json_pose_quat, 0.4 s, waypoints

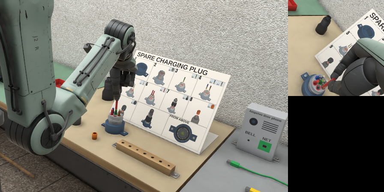R 506 16 153, 0 -1 -100, 97 25 -1, 0, tips 20 45 148, 22 67 150, 8 55 76, -13 51 68. Camera -284 -412 504, 86 36 -36, 42 -90 12
{"arm": {"position": [0.506, 0.016, 0.153], "rotation": [0.001, 0.611, 0.792, -0.005], "gripper": 0.000, "thumb": [0.020, 0.045, 0.148], "index": [0.022, 0.067, 0.150], "middle": [0.008, 0.055, 0.076], "ring": [-0.013, 0.051, 0.068]}}

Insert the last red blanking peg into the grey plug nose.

{"arm": {"position": [0.509, 0.020, 0.143], "rotation": [-0.003, 0.610, 0.792, -0.002], "thumb": [0.021, 0.053, 0.146], "index": [0.023, 0.058, 0.147], "middle": [0.008, 0.054, 0.076]}}
